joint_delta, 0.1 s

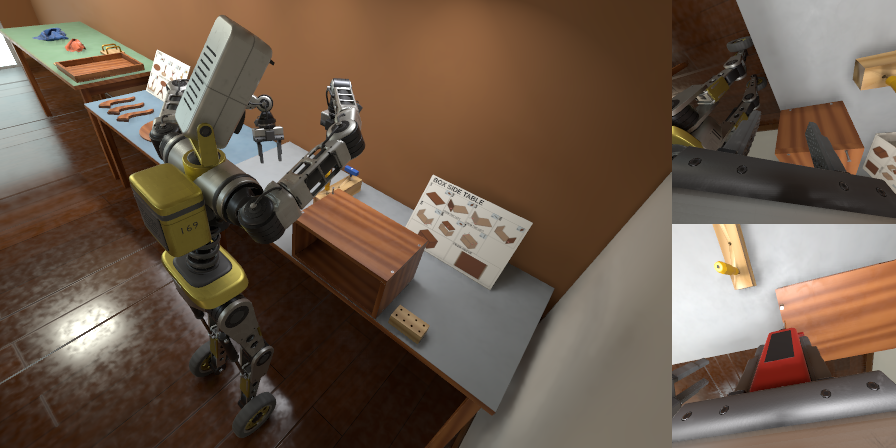R joints 113 2 -105 55 -64 93 47, 523 -1 1164, 0 0 -100, 7 -100 0, 42. L joints 99 60 -101 101 -67 80 103, 417 233 1041, -14 -32 -94, 91 -42 0, 60. Torso joints 485. Base. Camera -301 -732 1780, 58 48 -66, 70 -71 9

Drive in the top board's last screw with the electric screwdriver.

R478459493402488509451490 L500501500501500499500500 B500500500
